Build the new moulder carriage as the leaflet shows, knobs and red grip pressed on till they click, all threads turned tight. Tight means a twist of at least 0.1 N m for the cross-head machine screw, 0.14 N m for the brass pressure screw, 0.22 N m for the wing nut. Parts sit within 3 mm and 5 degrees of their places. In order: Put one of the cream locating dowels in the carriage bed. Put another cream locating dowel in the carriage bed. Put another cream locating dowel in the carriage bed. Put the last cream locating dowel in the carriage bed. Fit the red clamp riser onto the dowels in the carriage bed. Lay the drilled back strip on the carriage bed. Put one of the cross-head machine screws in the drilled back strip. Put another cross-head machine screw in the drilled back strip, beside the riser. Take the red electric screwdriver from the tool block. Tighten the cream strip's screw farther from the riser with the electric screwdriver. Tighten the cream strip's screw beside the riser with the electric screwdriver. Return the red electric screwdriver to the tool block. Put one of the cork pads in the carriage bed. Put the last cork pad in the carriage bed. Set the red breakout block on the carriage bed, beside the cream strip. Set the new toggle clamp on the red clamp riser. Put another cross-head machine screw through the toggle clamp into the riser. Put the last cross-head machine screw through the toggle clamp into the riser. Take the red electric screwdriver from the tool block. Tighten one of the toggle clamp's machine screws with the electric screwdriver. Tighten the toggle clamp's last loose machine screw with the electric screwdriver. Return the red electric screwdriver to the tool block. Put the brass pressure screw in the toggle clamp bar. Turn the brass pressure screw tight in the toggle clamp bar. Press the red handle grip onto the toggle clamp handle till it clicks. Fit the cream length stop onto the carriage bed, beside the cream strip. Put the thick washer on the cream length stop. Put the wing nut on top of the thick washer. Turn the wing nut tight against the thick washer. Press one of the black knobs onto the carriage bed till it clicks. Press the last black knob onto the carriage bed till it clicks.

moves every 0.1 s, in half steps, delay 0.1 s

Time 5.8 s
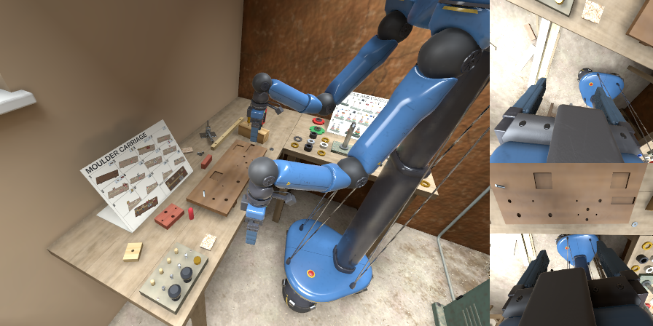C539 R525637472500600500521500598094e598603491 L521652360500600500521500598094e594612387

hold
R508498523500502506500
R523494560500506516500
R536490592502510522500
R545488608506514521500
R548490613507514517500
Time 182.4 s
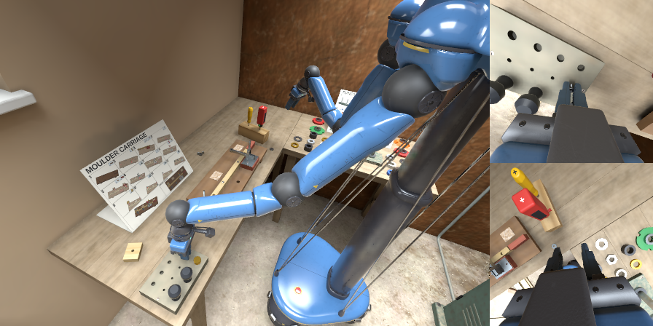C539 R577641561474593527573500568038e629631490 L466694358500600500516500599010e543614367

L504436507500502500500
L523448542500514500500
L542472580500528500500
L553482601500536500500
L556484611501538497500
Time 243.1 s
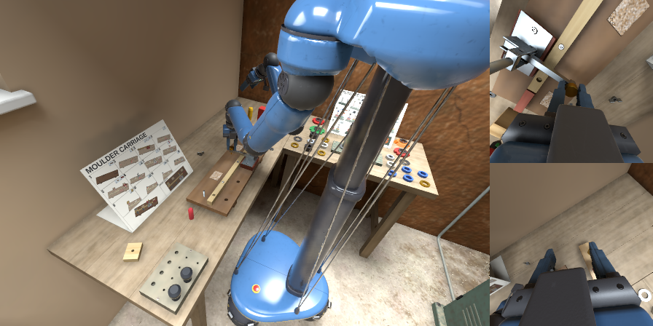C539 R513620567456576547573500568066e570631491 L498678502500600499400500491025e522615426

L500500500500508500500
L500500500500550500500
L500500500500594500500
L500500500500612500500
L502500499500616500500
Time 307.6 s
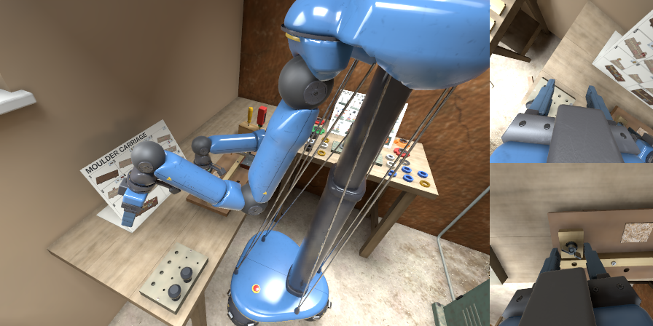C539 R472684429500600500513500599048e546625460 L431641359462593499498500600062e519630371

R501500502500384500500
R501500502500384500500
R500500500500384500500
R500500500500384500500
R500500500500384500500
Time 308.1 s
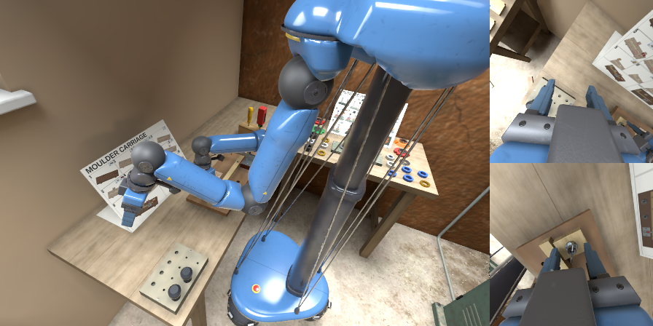C539 R472684429500600500416500555048e546625460 L431641359462593499498500600062e519630371

R500498500500384500500
R500498500500382500500
R500500500500382500500
R502500499500384500500
R502498499500384500500
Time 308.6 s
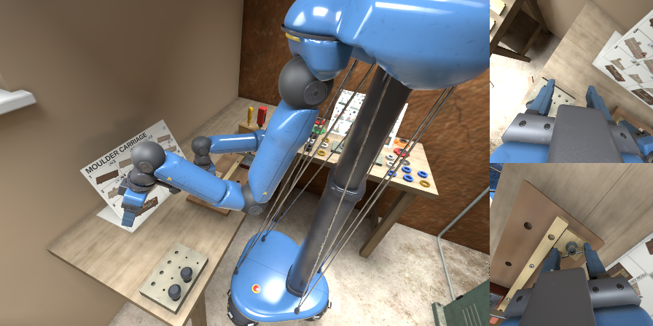C539 R472684429501600500415501447048e546625460 L431641359462593499498500600062e519630371

R500500500500384500500
R500500500500384500500
R500498500500384500500
R500500500500410500460
R500500500500458500460
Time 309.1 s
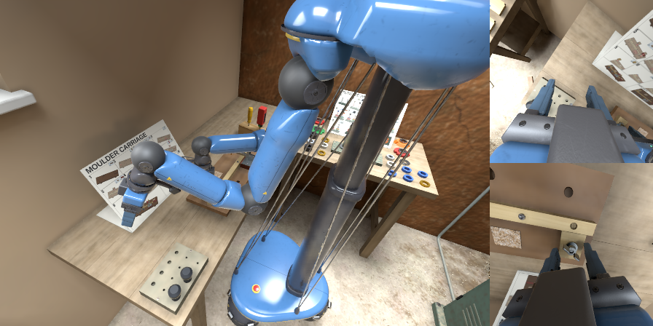C539 R472684429500600501508501400048e546625460 L431641359462593499498500600062e519630371

R500500500498490501460
hold
R501500502500502500462
hold
hold
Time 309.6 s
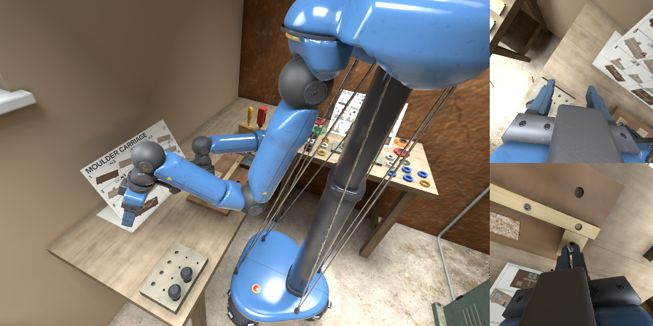C539 R472684429500600500518500402004e546625460 L431641359462593499498500600062e519630371

hold
R500498500500526500500
R500498500500574500500
R500500500500606500500
R500500500500616500500
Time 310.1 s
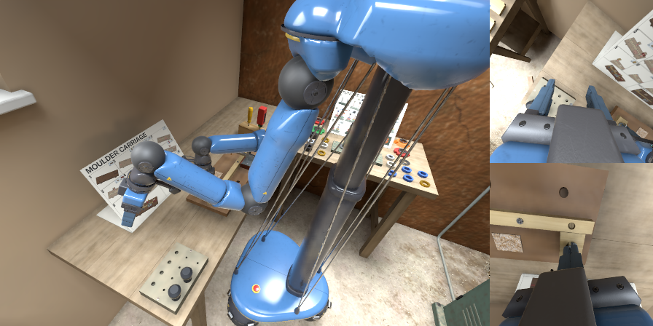C539 R472684429500600500480500402003e546625460 L431641359463593499498500600062e519630371

R500500500502616499500
R501498502502616499500
R501498502500616500500
R501498502500618500500
R503498501502618499500
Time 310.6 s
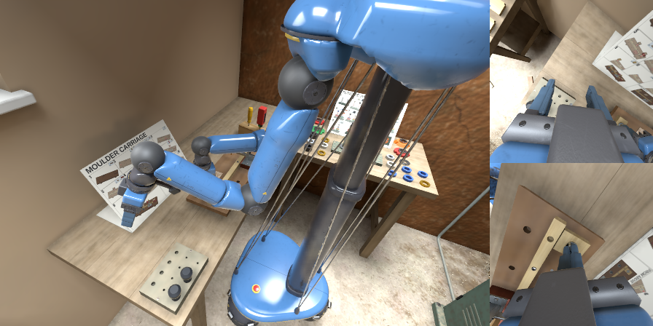C539 R472684429500600500403500475003e546625460 L431641359463593499498500600062e519630371

R503498501502616499500
R503498501500616500500
R503498501500618500500
R503498501502616499500
R503498501502616499500
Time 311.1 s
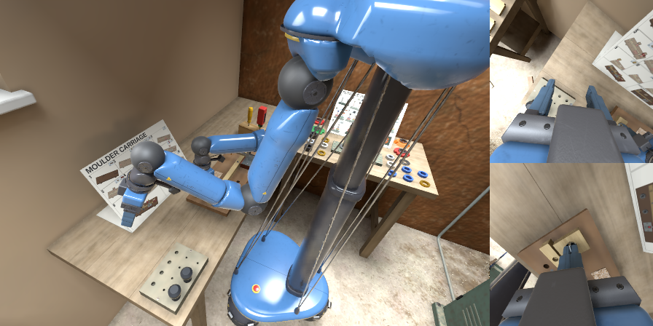C539 R472684429500600500436500577003e546625460 L431641359463593499498500600062e519630371

R504498500500616500500
R504498500499616498500
R504498500499618498500
R504498500500618500500
R504498500500616500500
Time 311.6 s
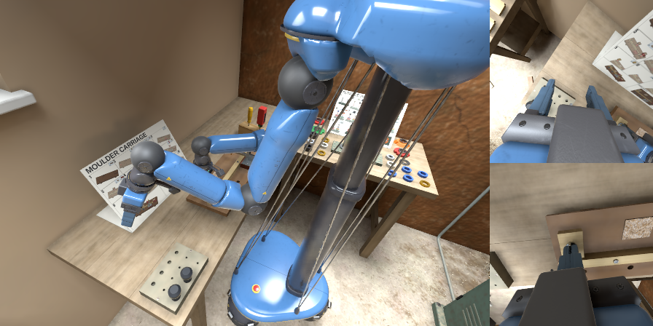C539 R472684429500600500542500591003e546625460 L431641359463593499498500600062e519630371

R504498500499616498500
R504498498500616500500
R504498498500616500500
R502498499500616500500
R502498499500616500500
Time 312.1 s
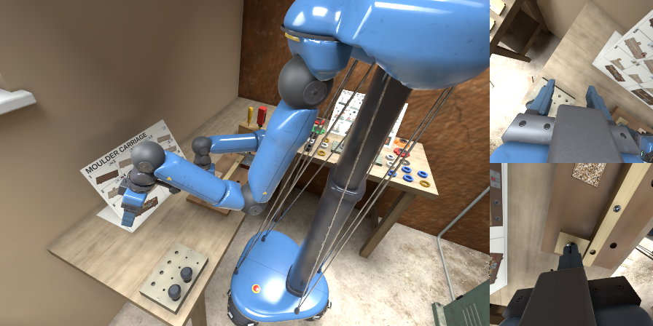C539 R472684429500600500600500502003e546625460 L431641359463593499498500600062e519630371

R502498499500616500500
R502498499500616500500
R502498499500590500500
R502498499500544500500
hold
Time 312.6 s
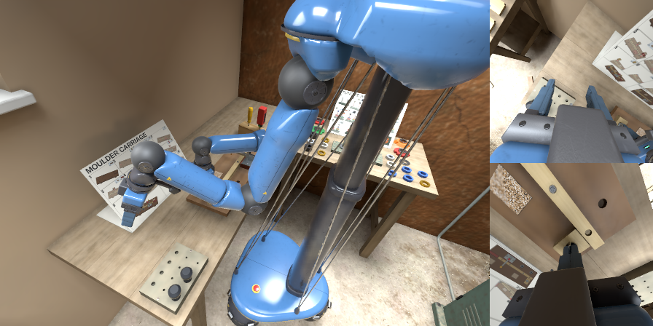C539 R472684429500600500559500419003e546625460 L431641359463593499498500600062e519630371

hold
R500498500500500500540
R500498500500500500540
R500498500500500500540
R500498500500500500540
R500500500500500500534
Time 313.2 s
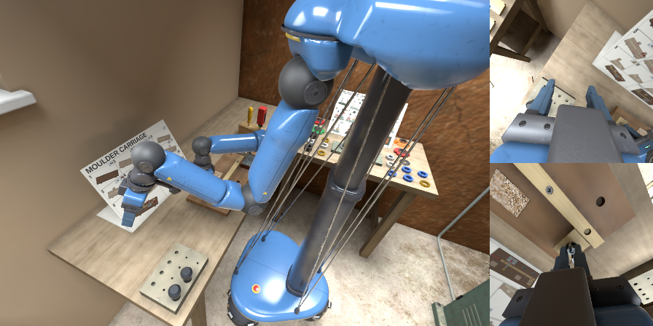C539 R472684429500600500557500418021e546625460 L431641359462593499498500600062e519630371

hold
hold
hold
hold
hold
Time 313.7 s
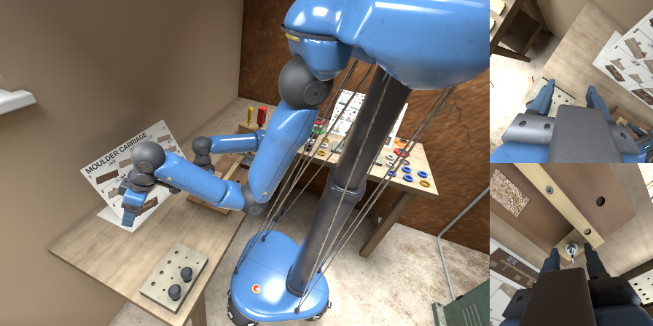C539 R472684429500600500557500418048e546625460 L431641359463593499498500600062e519630371

R502498499500492500500
R502498499500450500500
R500500500500406500500
R500500500500386500500
R500500500500384500500
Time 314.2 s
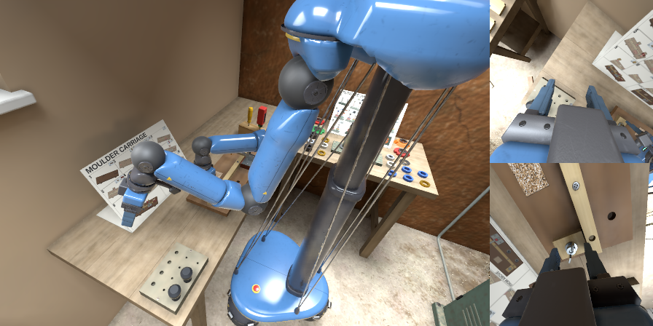C539 R472684429500600500589500455048e546625460 L431641359462593499498500600062e519630371

R500500500500384500500
R501500502499384498500
R501498502499384498500
R500498500500384500500
R500500500500384500500
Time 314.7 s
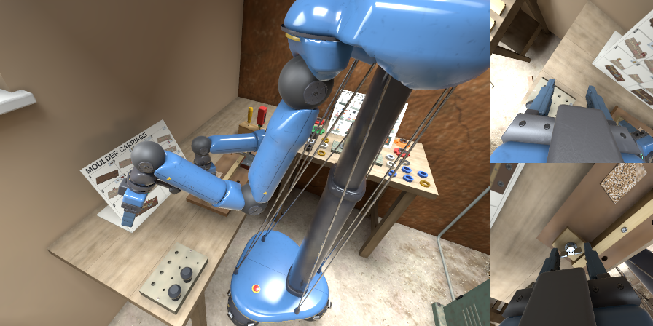C539 R472684429501600500579500561048e546625460 L431641359462593499498500600062e519630371

R500500500500384500500
R500500500500384500500
R502500499500384500500
R502498499500384500500
R500498500499384498500
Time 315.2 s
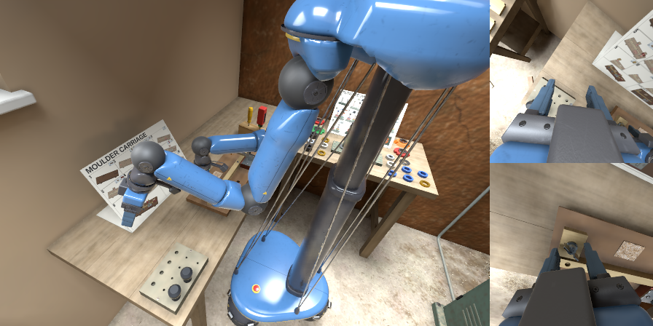C539 R472684429500600500480500598048e546625460 L431641359462593499498500600062e519630371

R500500500499382498500
R500500500500384500500
R500500500500384500500
R500500500500384500500
R500498500498384501500
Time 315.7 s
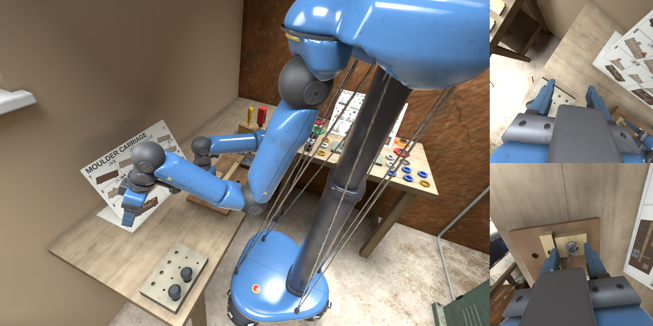C539 R472684429501600500403501524048e545624460 L431641359462593499498500600062e519630371

R500498500498384501500
R501500502500384500500
R501500502500382500500
R500500500500384500500
R500500500500384500500
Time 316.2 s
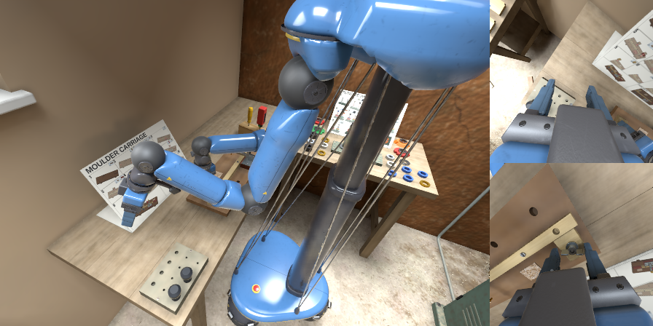C539 R472684429500600500437500422048e546625460 L431641359462593499498500600062e519630371

R500500500500384500500
R500498500500392500460
R502498499500434500460
R502500499500478500460
R500500500
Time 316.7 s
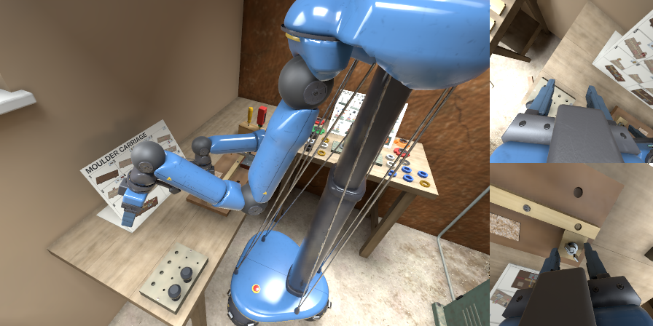C539 R472684429500600501517501401048e546625460 L431641359462593499498500600062e519630371

hold
R500500500500500500467
R500500500
hold
R500500500500510500500
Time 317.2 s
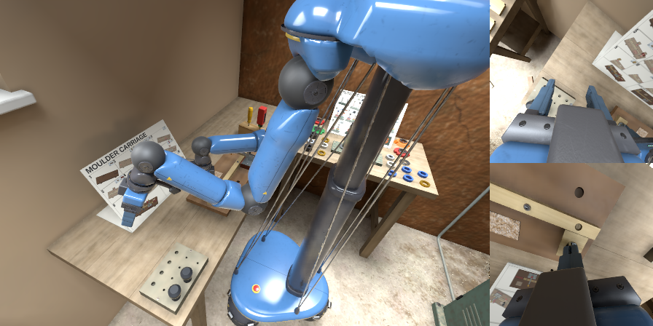C539 R472684429500600501518501402003e546625460 L431641359462593499498500600062e519630371

R500500500500550500500
R500500500500594500500
R500500500500614500500
R500500500500616500500
R501500502500616500500
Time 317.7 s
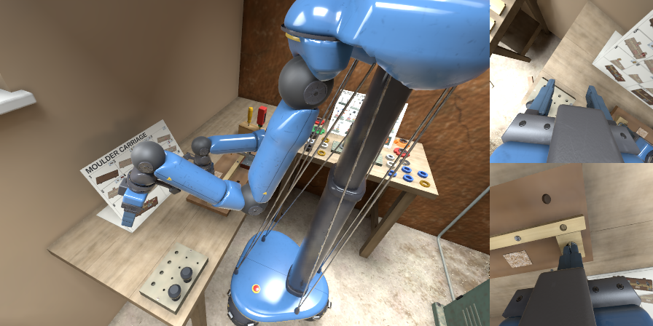C539 R472684429500600500449500414003e546625460 L431641359462593499498500600062e519630371

R501500502500616500500
R501500502502618499500
R501500502502618499500
R501500502502616499500
R501500502502616499500
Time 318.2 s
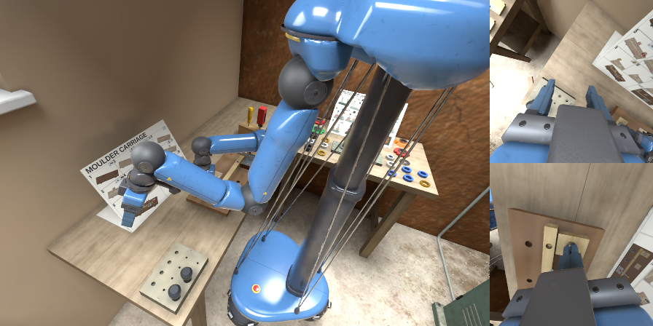C539 R472684429500600500400500510003e546625460 L431641359463593499498500600062e519630371

R503500501502616499500
R503500501502616499500
R503500501502616499500
R503500501502616499500
R503500501501616497500
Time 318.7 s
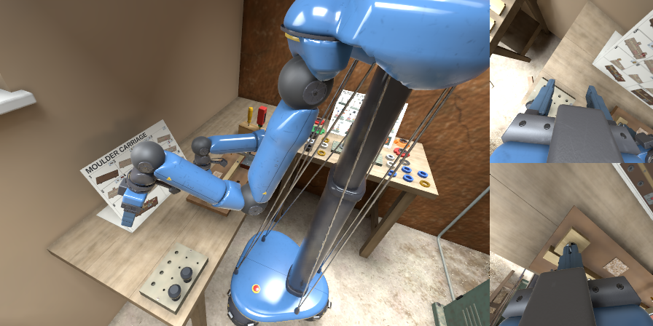C539 R472684429500600500465500594003e546625460 L431641359463593499498500600062e519630371

R503500501499616498500
R503500501499616498500
R504500500499618498500
R504500500499618498500
R504500498499616498500
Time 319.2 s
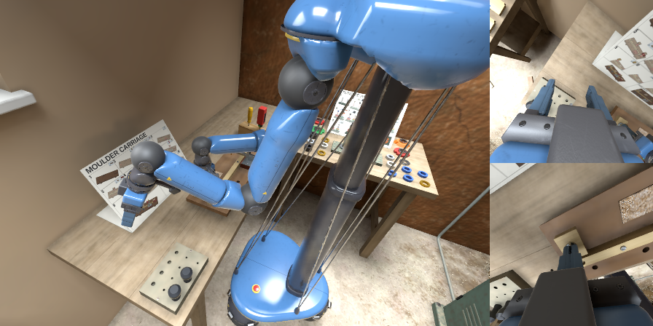C539 R472684429500600500561500579003e546625460 L431641359463593499498500600062e519630371

R502500499499616498500
R502498499499616498500
R502498499500616500500
R502498499500616500500
R502498499500618500500
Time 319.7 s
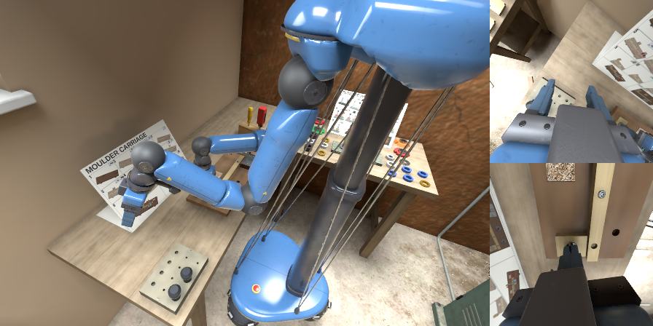C539 R472685429500600500595500469003e546625460 L431641359463593499498500600062e519630371

R502498499500608500500
R502498499500566500500
R500498500500524500500
hold
hold
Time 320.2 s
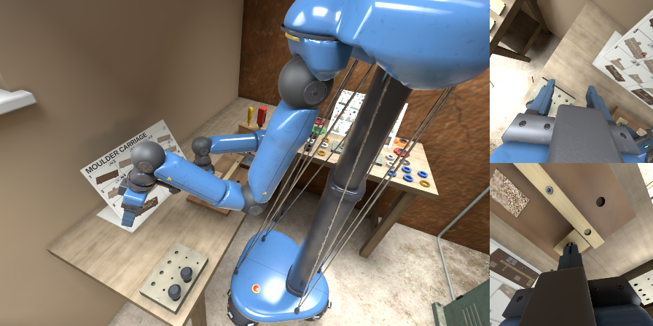C539 R472685429500600500557500418003e546625460 L431641359463593499498500600062e519630371

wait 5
R500496500500500500540
R500496500500500500540
R500496500500500500540
R500496500500500500540
R503500501500500500532
hold
